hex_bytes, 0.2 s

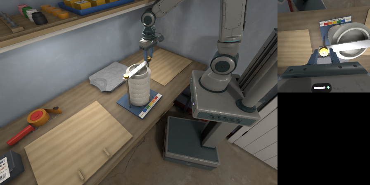R 48 431 709, 1 100 1, -67 1 -75, 38. Base. Camera 736, -2 73 69, 100 3 0

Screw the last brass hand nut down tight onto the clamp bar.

8058048057F97FC7F6FFC800800800
